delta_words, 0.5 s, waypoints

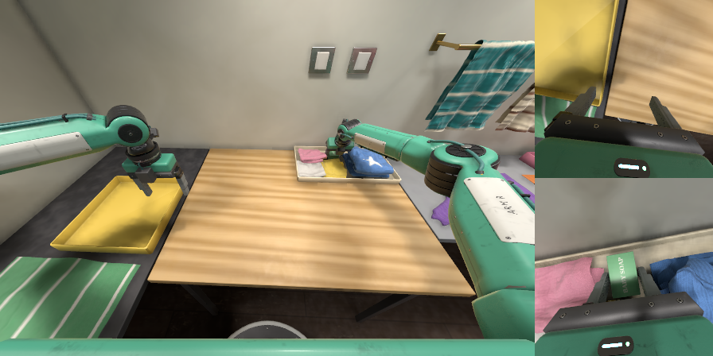R 331 532 742, 2 89 46, 100 0 -4, 53. L -297 390 357, 1 100 1, 100 -1 2, 100. Base. Head 0 43. Camera 1333, 0 69 73, 100 0 0

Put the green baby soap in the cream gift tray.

R up 49 near 5 tipaway 0 L right 0 B500500500
